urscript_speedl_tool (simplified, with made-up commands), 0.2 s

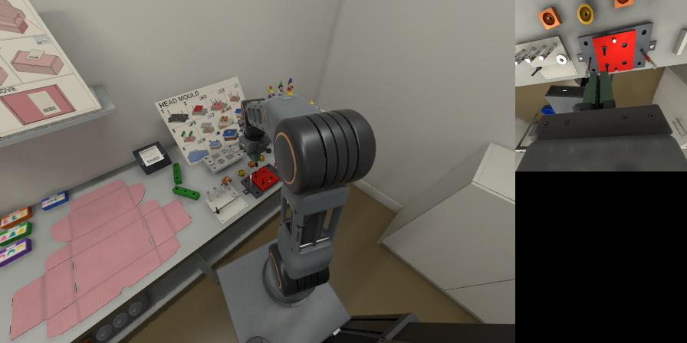R -12 458 469, -1 100 -1, 76 1 65, 3. Base. Head -27 49. Camera 611, 0 76 65, 100 0 0

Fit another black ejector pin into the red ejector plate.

speedl(in_tool([0.045, 0.167, 0.126, -0.01, 0.00, 0.02]), a=5)
rq_move(255)
set_base([0.000, 0.000, 0.00])
set_head([0.00, 0.00])
